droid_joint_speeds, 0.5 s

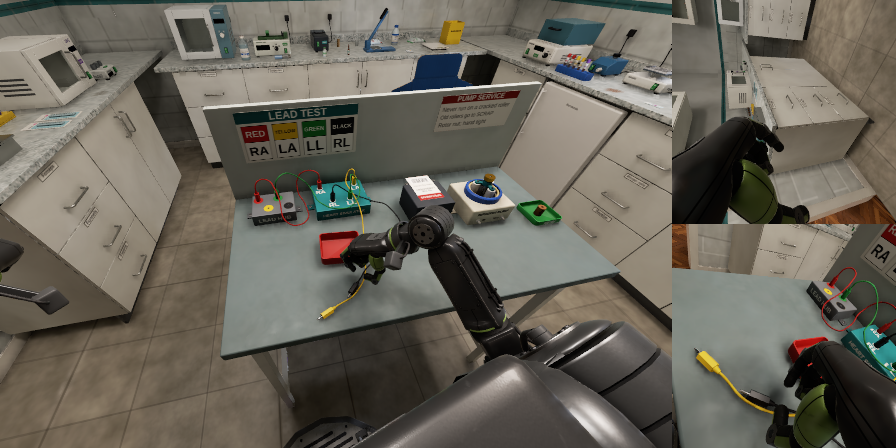R joints 2 28 7 126 53 -91 -4, 379 -228 39, -9 18 -98, 88 47 0, 12, tips 17 26 105, 18 64 106, 6 44 73, -10 40 65, -21 39 59. L joints 79 65 -76 118 -146 86 -159, 516 374 202, 18 68 -71, -97 25 0, 47, tips 15 -4 123, 15 -89 124, 6 -43 74, -10 -40 66, -22 -39 59. Torso joints 446. Base. Camera 95 -34 557, 63 -30 -71, -42 -91 0

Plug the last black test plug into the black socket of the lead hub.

[-0.17, -0.06, -0.09, -0.14, -0.08, 0.26, -0.22, 0.85, 0.000, -0.001, 0.002, -0.002, 0.007, 0.003, 0.000, 0.001, 0.003, 0.000, 0.000, 0.003, 0.000, 0.000, 0.000, 0.00, -0.01, 0.00, -0.01, 0.00, 0.00, 0.00, 0.51, 0.000, 0.000, 0.000, 0.000, 0.000, 0.000, 0.000, 0.000, 0.000, 0.000, 0.000, 0.000, 0.000, 0.000, 0.000, 0.000, 0.000, 0.000, 0.000]
